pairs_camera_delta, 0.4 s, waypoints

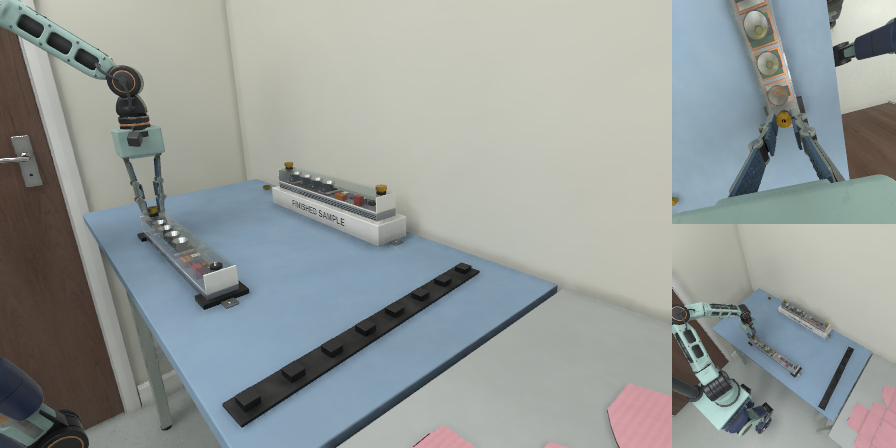R -444 -47 981, 4 94 35, -80 24 -55, 24. Base. Camera 355, -4 -94 -34

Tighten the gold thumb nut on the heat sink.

position x=+0 y=+0 z=-1 rotation rx=+2.2 ry=+48.6 rz=+17.7 grip=-9 | base forward=+0 left=+0 turn_left=+0.0
